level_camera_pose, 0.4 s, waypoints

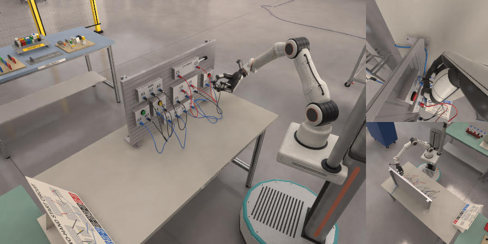R 212 908 1553, -96 -11 -25, -9 99 -9, 0, tips 25 53 154, 27 79 157, 10 64 89, -14 61 79, -31 59 72. Base. Camera 1093, 0 63 78, 100 -1 0
R553727638404489475491599491000t500500500i500500500m500500500r500500500l500500500 B500500500

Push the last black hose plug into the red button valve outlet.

R552727639404488475490599491000t503518490i503482489l501500500
